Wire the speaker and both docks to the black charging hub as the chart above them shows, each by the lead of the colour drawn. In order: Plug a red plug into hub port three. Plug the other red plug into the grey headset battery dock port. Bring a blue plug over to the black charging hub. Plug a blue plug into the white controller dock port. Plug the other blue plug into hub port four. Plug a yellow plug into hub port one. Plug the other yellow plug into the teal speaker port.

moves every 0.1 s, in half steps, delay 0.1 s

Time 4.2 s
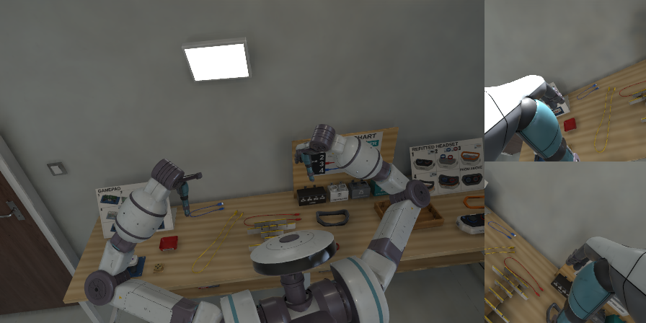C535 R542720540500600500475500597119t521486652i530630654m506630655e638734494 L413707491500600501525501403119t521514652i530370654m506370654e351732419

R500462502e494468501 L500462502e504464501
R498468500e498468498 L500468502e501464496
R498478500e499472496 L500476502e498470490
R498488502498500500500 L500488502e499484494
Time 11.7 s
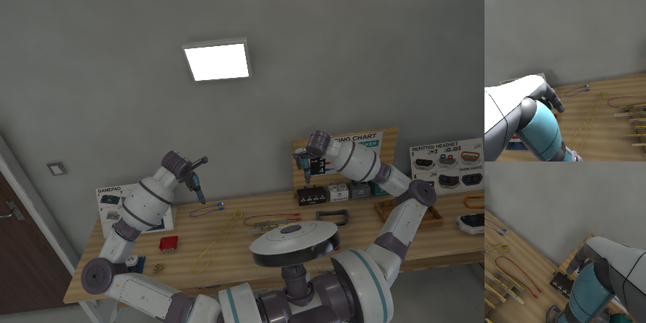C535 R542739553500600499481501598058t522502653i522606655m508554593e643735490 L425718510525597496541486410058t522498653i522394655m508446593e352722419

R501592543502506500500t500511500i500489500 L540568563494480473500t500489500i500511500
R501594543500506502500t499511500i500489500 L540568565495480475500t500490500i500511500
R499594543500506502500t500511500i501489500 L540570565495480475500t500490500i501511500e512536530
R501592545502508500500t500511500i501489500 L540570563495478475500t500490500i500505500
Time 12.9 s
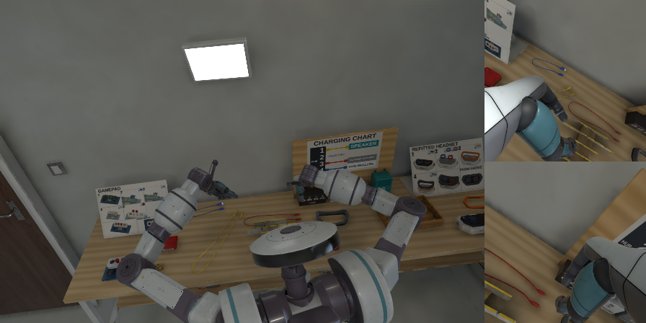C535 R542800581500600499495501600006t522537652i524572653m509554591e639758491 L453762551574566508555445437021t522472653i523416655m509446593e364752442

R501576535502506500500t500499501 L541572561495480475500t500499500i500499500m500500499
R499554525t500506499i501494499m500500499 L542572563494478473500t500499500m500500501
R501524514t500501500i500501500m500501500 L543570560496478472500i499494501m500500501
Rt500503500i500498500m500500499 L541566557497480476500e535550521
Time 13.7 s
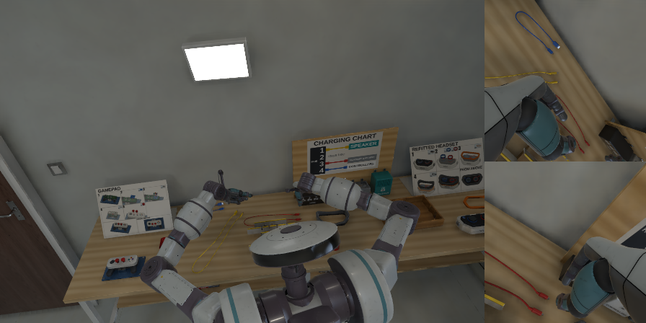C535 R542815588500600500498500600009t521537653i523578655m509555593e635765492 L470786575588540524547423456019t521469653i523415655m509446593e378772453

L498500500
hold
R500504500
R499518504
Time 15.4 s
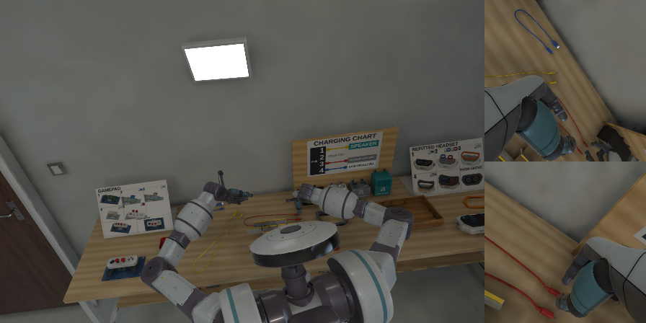C535 R541836592500600500496500600009t521537654i523579655m509555593e632773492 L469787576588539525547423456019t521469653i523415655m509446593e379773453

R500506502
R500506502502498502500
R500506500
R502508500500500500500
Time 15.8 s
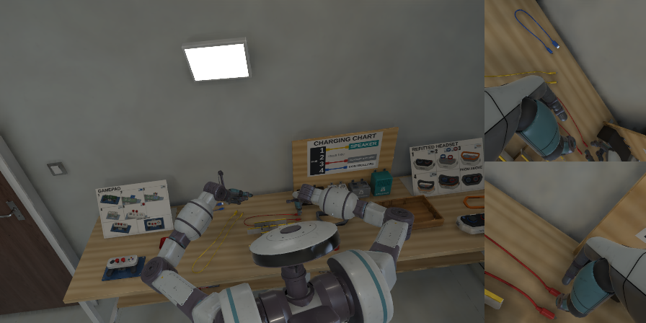C535 R541837593500600501494499600009t521537654i523579655m509555593e632773492 L469787576588539525547423456019t521469653i523415655m509446593e379773453

R500510500
R500510500
R500510500
R500508500
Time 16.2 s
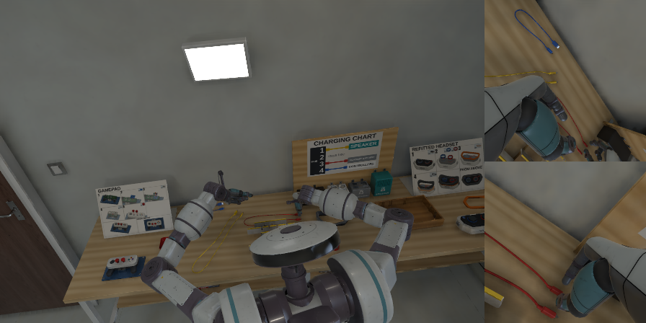C535 R541839593500600500495500600009t521537654i523579655m509555593e632774492 L469787576588539525547423456019t521469653i523415655m509446593e379773453

R500508500
R500508500
R500510500
R500510500
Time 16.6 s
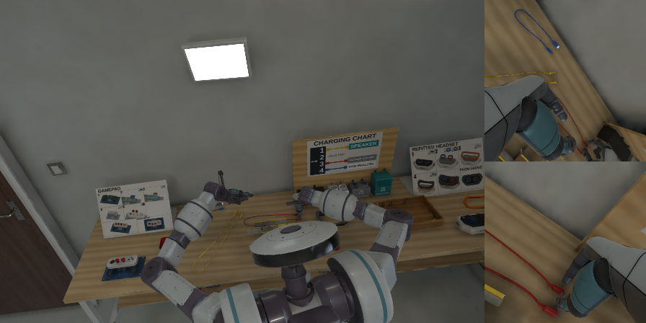C535 R541841593500600500495500600009t521537654i523579655m509555593e632775492 L470787576588539525547423456019t521469653i523415655m509446593e379773453

R500510500
R500500500
hold
hold
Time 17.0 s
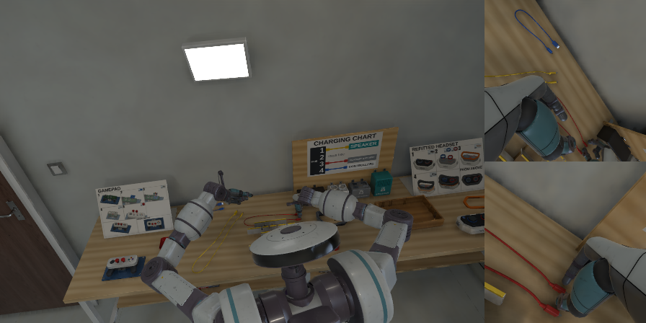C535 R541841593500600500494500600009t521537654i523579655m509555593e631775492 L470786575588539525547423456019t521469653i523415655m509446593e379773453

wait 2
Rt500501499
Rt500502499
Rt500505500i500497500
Rt500504500i501496500
hold
Rt500504500i501496500
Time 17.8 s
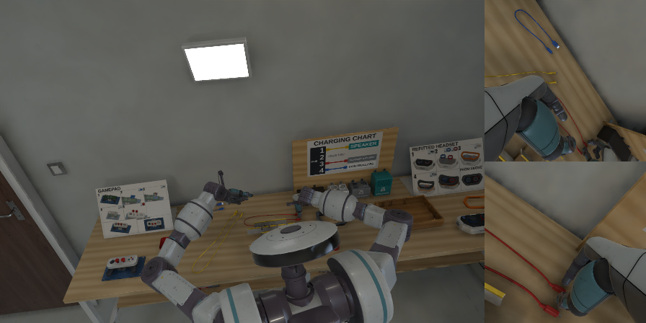C535 R541841593500600500495500600004t522541653i524577655m509555593e631775492 L470787576588539525547423456019t521469653i523415655m509446593e379773453

Ri500496500
Rt500504500i500496500
Rt500504500i500496500
Rt499504500i500496500
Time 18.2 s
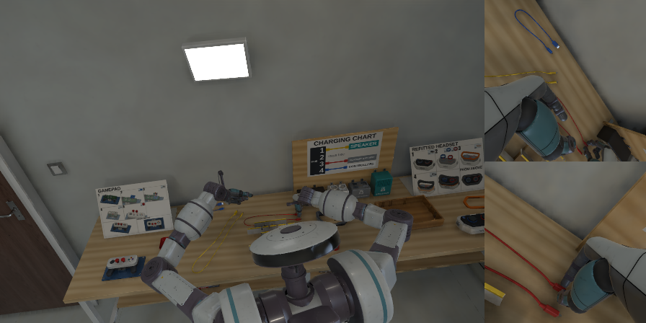C535 R541841593500600500495500600000t522545653i524572655m509555593e631775492 L470787576588539525547423456019t521469653i523415655m509446593e379773453

Rt500503499i500497499m500500499
Rt501508497i502492497m500500496
Rt501513495i502487495
Rt502513495m500500496
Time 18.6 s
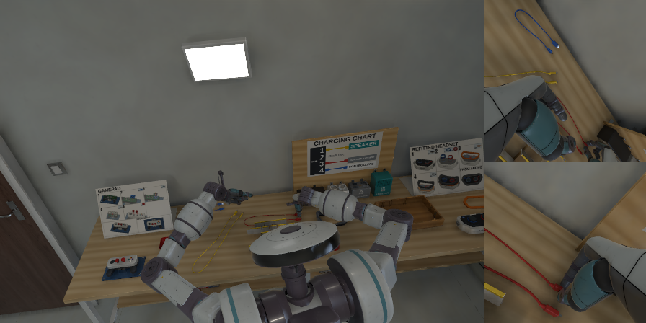C535 R541841593500600500495500600000t521546653i524570655m509555592e631775492 L469787576588539525547423456019t521469653i523415655m509446593e379773453

Rt502513496i502487496m500500496
Rm500500496
Rm500500496
Rm500500496
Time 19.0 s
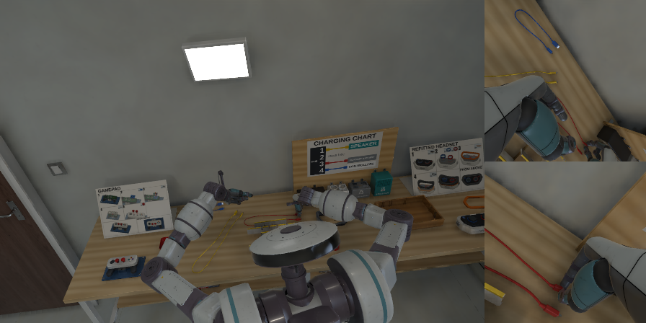C535 R541841593500600500495500600000t521547653i525569655m509555586e631775492 L470787576588539525547423456019t521469653i523415655m509446593e379773453

hold
R500496500m500500496 L508508510498502498500
R500488500 L519518524494506493500
R500474502 L536532545490510490500
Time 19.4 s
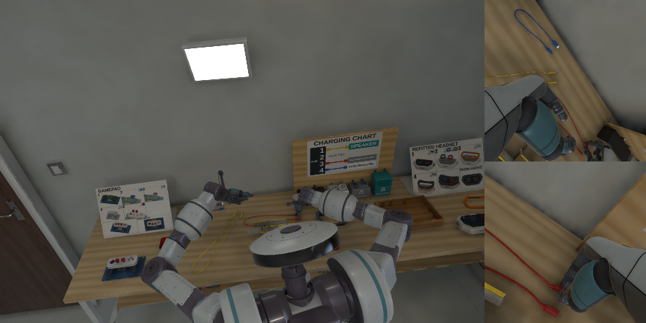C535 R541841593500600500495500600000t521547653i525569655m509555582e631775492 L470787576589539524546423456019t521469653i523415655m509446593e380774453

R500458502m500501498 L552546563485514485500
R494444501502496502500 L562550571484514483500
R486440503509492502500 L562552571485514485500
R474444503515486505500 L563542554487510488500
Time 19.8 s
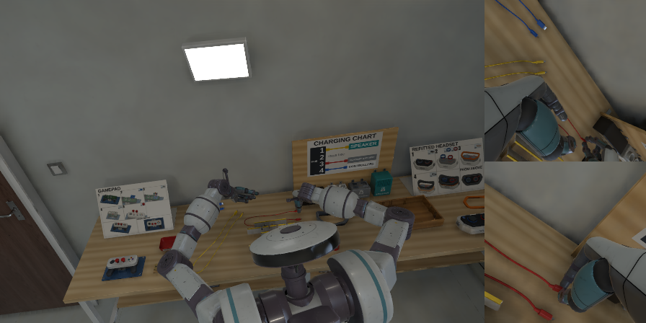C535 R541833593500600501494499600000t521547653i525569655m509556579e633772492 L480796588594531512533414460019t521469653i523415655m509446593e395777465

R462452506522480510500 L564532531492504493500e567500537
R456458505525478511500 L563522515e543502521
R452458506527476511500 L563516507502500500500e534506515
R452460506527476511500 L556516503e529508510
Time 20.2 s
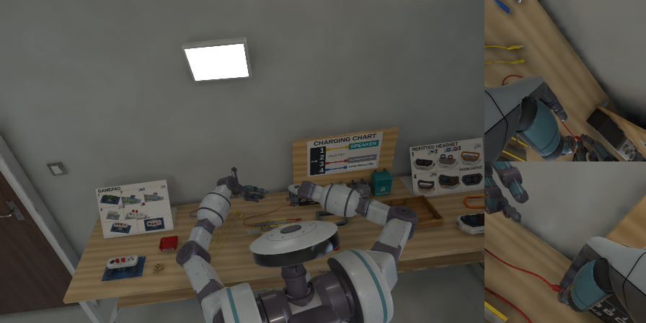C535 R533822595493599515481484597000t521547653i525569655m509556579e635771491 L494803596597526504525410464019t521469653i523415655m509446593e411778475

R453462508527476511500 L543512501
R455462510527476513500 L525506501
R455464508527476513500
R460468506525478511500t504513496
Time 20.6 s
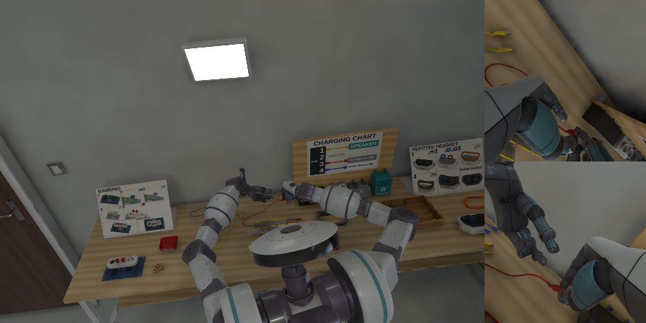C535 R523813597482593532466463587000t521547653i525569655m509556579e636772490 L503805597597525504525410464019t521469653i523415655m509446593e416779476

R468474505520482508500
R480486504511490506500
hold
hold
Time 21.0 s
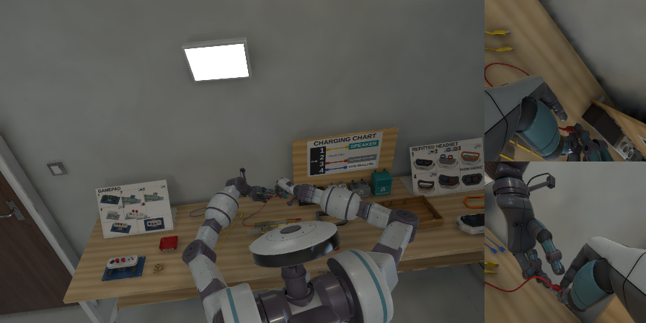C535 R515807599472586542458450576000t522546653i525569655m509556579e635774489 L503805597597526505525410464019t521469653i523415655m509446593e416779476

hold
L502500500t500499500
L504504501505502503500t500496500i500503500
L508508500511504506500
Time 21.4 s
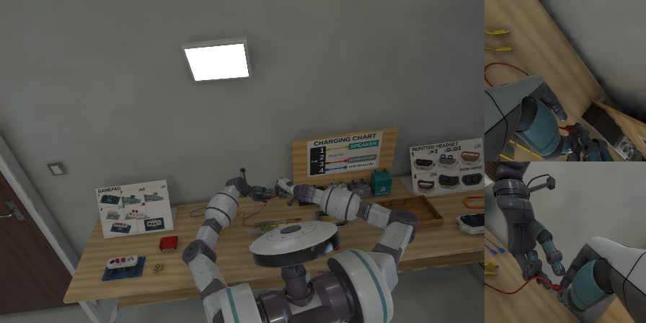C535 R515807599472586542459449576000t522546653i525569655m509556579e635774489 L504805597597526504526411463018t521469653i523415655m509446593e416779476

L515510501514504507500t501487497i502513497m500500497
L517510503513502505500t500499500i500502500m500500501
L516506501t500497499i500504499m500500501
L510504500502500502500t500491498i501509498m500500498
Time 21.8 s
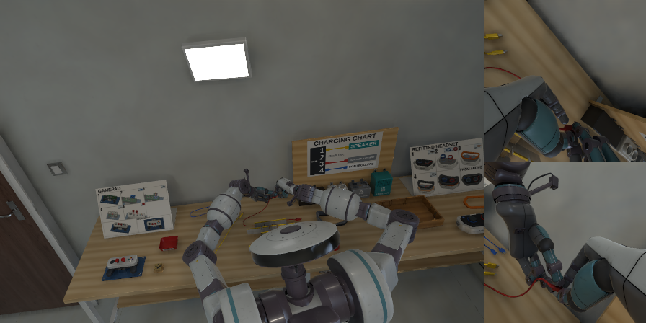C535 R515807599472586542459449576000t522546653i525569655m509556579e635774489 L506808597595530505528416455007t522461652i524422654m509446592e416781476

L506500501t500501500i500499500m500499500
L502500502t500496499i500504499m500500498
Lt500508502i499492502m500500502
Lt500506502i499494502m500500502
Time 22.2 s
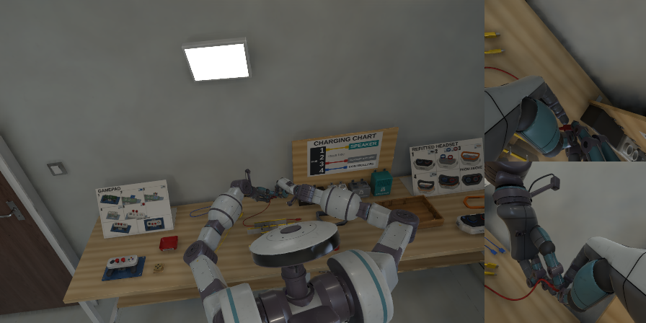C535 R515807599472586542459449576000t522546653i525569655m509556579e635774489 L508808597595530505529416454003t522459651i524425653m509445591e417781476

Lt499504502i499496502
Lt500496500i500503500
Lt500493500i501506500
Lt500494500i501506500
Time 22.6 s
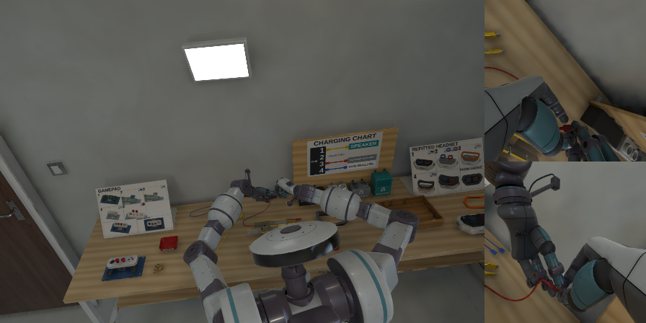C535 R515807599472586542459449576000t522546653i525569655m509556579e635774489 L508808597595530505529416454008t521462653i523422655m509445593e417781476

Lt500495500i501505500
Lt500495500i501506500
Lt500495500i500501500
Lt501494498i501507498m500500499
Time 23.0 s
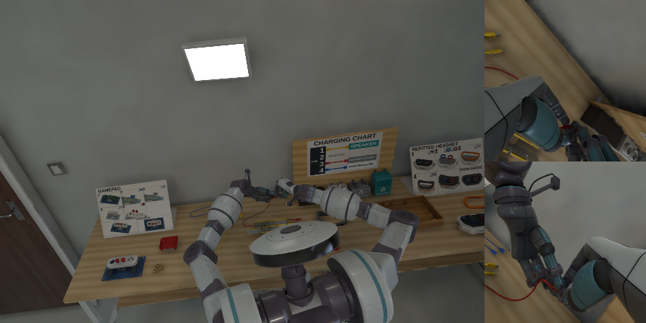C535 R515807599472586542459449576000t522546653i525569655m509556579e635774489 L507808597595530505529416454001t521457654i524426656m509445593e417781476

Lt502482494i503519494m500501496
Lt503472490i505529489
Lt503470488i505530487m500500496
Lm500500496
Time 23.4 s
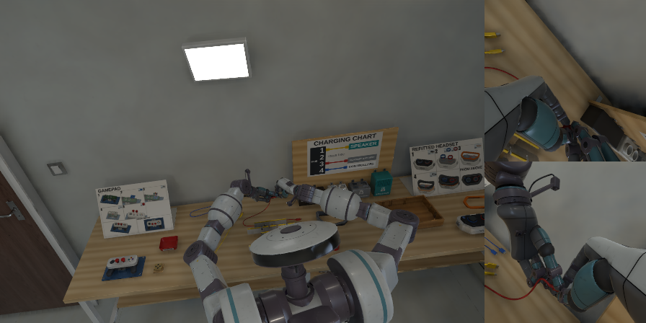C535 R515807599472586542459449576000t522546653i525569655m509556579e635774489 L507808597595530505529416455000t521456653i524428655m509446590e417781476

Lm500500496
Lm500500496
Lm500500496
hold
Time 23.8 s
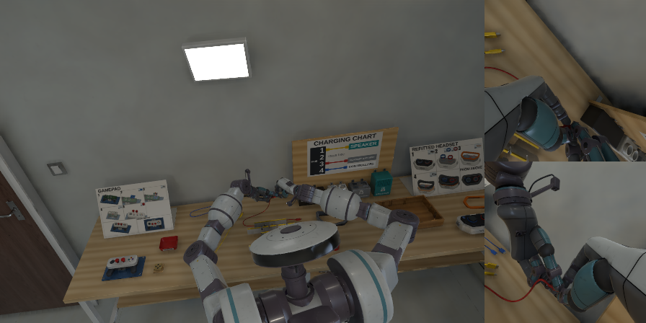C535 R515807599472586542459449576000t522546653i525569655m509556579e635774489 L507808597595530505529416455000t521455653i526428655m509445584e417781476

Lm500500496
hold
hold
Rt502507498i501495498 Lm500499498
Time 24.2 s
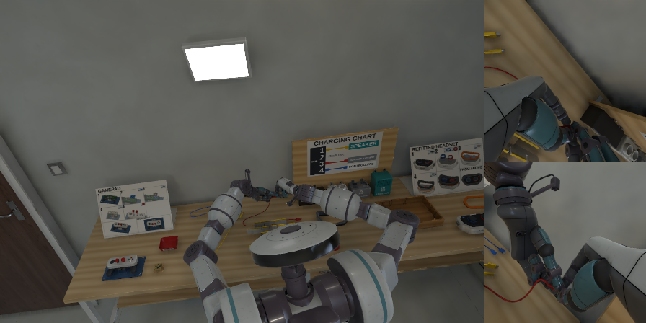C535 R515807599472586542459449576000t522546653i525569655m509556579e635774489 L507808597595530505529416455000t521455653i526428655m509445581e417781476

Rt500499500i500499500
Ri500501500
hold
Rt500500499i500501500
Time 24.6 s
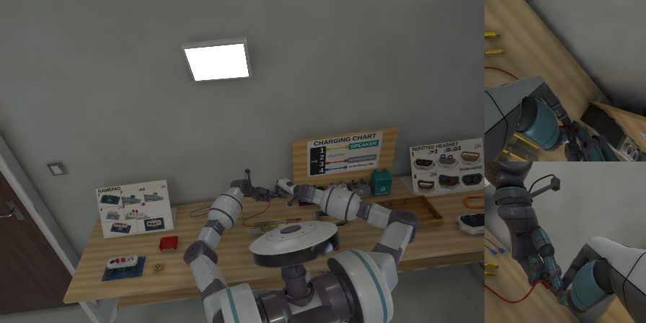C535 R515807599472586542459449576000t521544653i525570655m509556579e635774489 L508808597595530505529416455000t519454653i526429655m509444579e417781476

Ri500502500
Rt500496500i499506500m500500501
Rt500493500i498509500m500501504
Rt500493500i499506500m500499508
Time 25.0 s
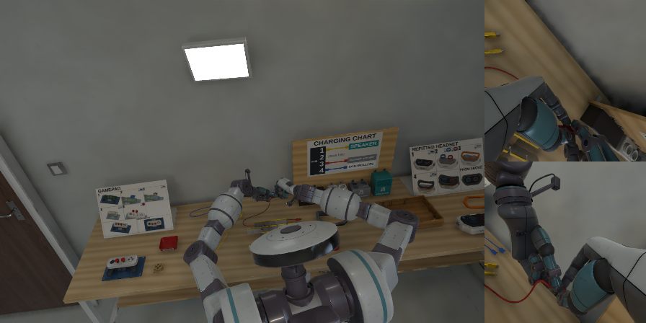C535 R515807599472586542459449576005t521540653i524575655m509556580e635774489 L508808597595530505529416454000t516454653i526429655m509444579e417781476

Rt500497500m500496507
Rm500499508
Rt500502500m500502504
R504496501m500502504
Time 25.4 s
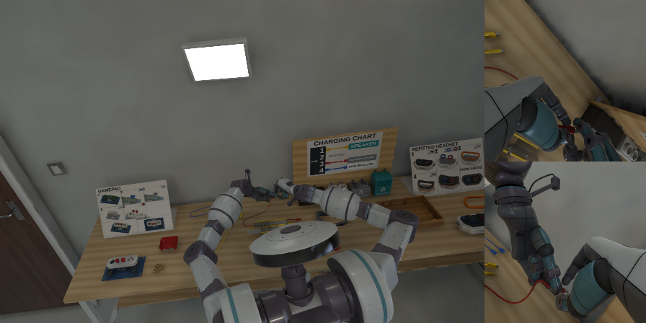C535 R515807599472586542459449576009t521537653i524578655m509554589e635774489 L508808597595530505529416454000t516454653i526430655m509444579e417781476

R513490503t500501500m500500503
R526482505
R536474507
R539472508m500500501
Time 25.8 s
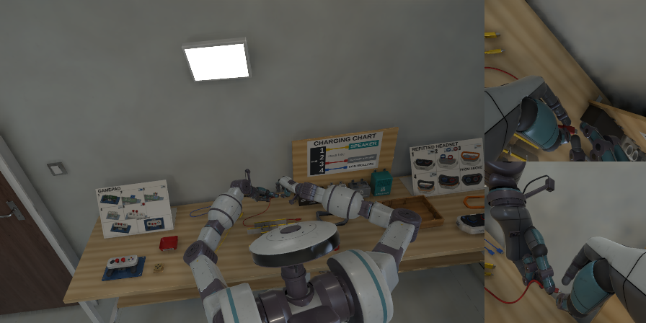C535 R519804600472586542459449576008t521538653i524578655m509555592e637772488 L507808597595530505529416454000t516454652i526430655m509444579e417781476

R530476508
R519486504
hold
hold
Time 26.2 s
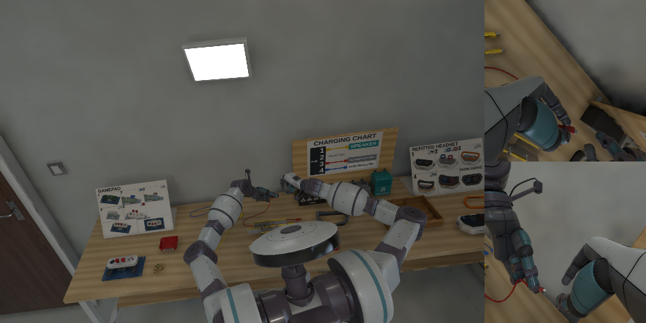C535 R525800601472586542459449576008t521538653i524578655m509555593e641768487 L508808597595530505529416454000t516454652i526430655m509444579e417781476

hold
hold
R507508494495504497500 Lt508475491i503526489
R516518486489510494500 Lt508477492i502524490
R524528479480518494500 Lt508478492i504523491
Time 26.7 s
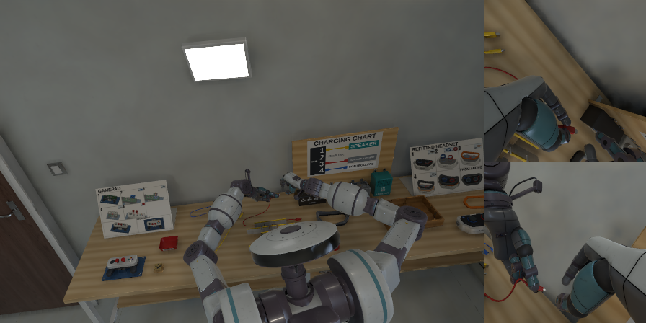C535 R525801601473587541459451577008t521538653i524578655m509555593e641768487 L508808597595530505529416454000t516454653i525429655m509444579e417781476

R529534471476522491500 Lt508478493i504522492
R533538471473524489500 Lt508479493
R535540470473524489500 Lt507479493i501521492
R535542470471524490500
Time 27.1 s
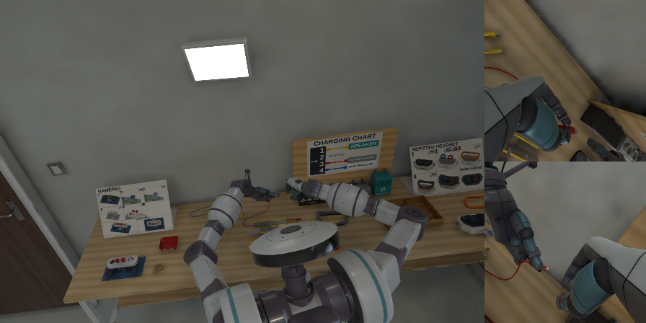C535 R532808595483594530469466589008t521538653i524578655m509555593e642767486 L508808597595530505529416454000t516455653i526430655m509444579e417781476

R535542470471524488500e497488507
R535540470473524487500 Lt507479493i503521492
R533538471473522487500
R528534476478518490500
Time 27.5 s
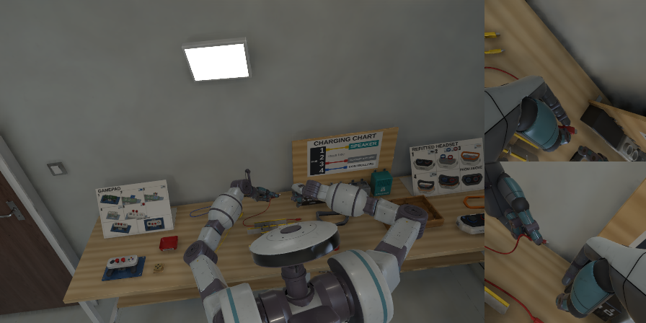C535 R540817587494599513484487598008t521538653i524578655m509555593e641766487 L508808597595530505529416454000t516455653i525429655m509444579e417781476

R521522485484514493500
R510512492491508496500
hold
hold
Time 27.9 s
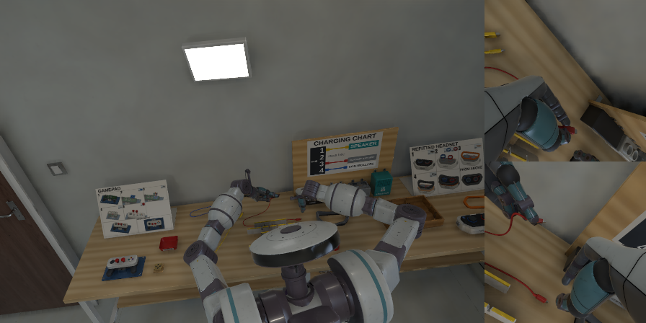C535 R544823583500600501495499600008t521538653i524578655m509555593e640766488 L508808597595530505529416454000t516455653i525429655m509444579e417781476

hold
Lt507481494i503519493
Lt507483495i503517494
Lt507485496i502515495
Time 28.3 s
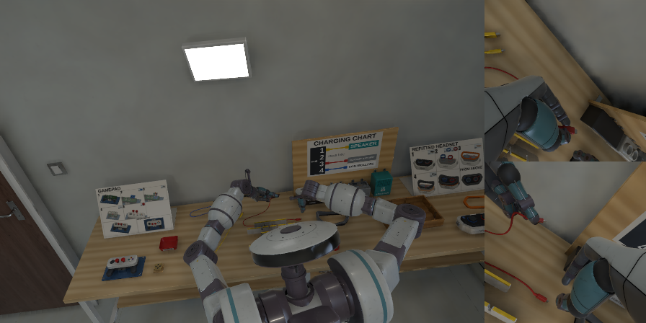C535 R544823583500600500494500600008t521538653i524578655m509555593e640766488 L508808597595530505529416454000t516455653i525429655m509444579e417781476

Lt506486496i501514495
Lt506486496
Lt506487497i502513496
R500504500i499501500 Lt505487497
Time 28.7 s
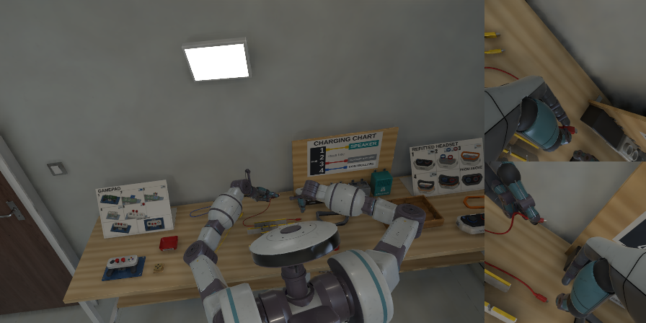C535 R544823583500600500494500600008t521538653i524578655m509555593e640766488 L508808597595530505529416454000t517456653i524429655m509444579e417781476

R496518501 Li502512496
R492536500
R489554498
R489564498500502500500
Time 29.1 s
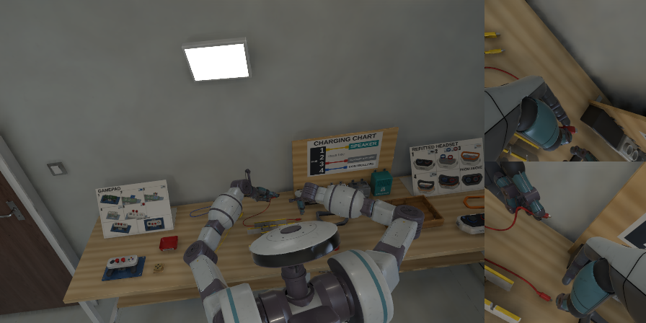C535 R543828583500600500494500600008t521538653i523579655m509555593e639768488 L508808597595530505529416454000t518456654i525429656m509444579e417781476

R491554498
R496532499500500500500
R500514500
hold
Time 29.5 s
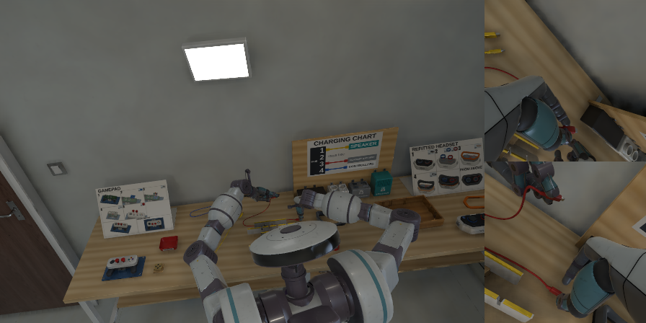C535 R542838582500600500495500600008t521538653i523579655m509555593e637772488 L508808597595530505529416454000t518456654i524429656m509444579e417781476

hold
hold
R500502500
R498506498500502500500
R498510498
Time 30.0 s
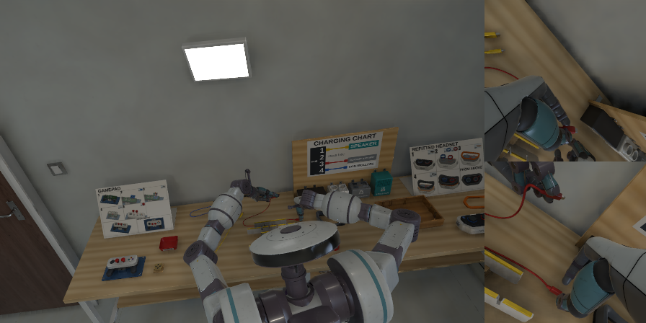C535 R542838583500600500495500600008t521538653i523579655m509555593e637772488 L508808597595530505529416454000t518456654i524429656m509444579e417781476

R500510500500502500500
R500510500
R500510500
R500510500
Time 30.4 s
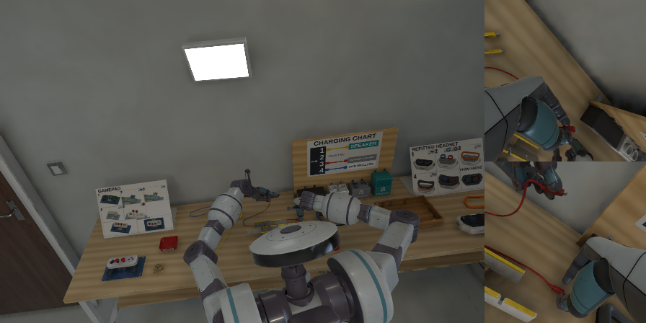C535 R541840582500600500496500600008t521538653i523579655m509555593e637773488 L508808597595530505529416454000t518456654i524429656m509444579e417781476

R500508500
R500508500
R500510500
R500500500
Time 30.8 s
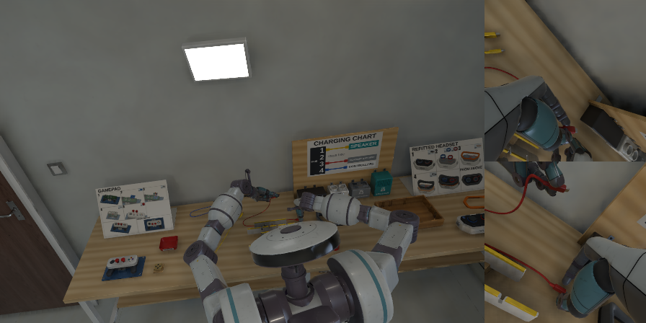C535 R542841583500600500496500600008t521538653i523579655m509555593e636774488 L508808597595530505529416454000t518456654i524429656m509444579e417781476

hold
hold
hold
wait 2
Rt500501500i500499500
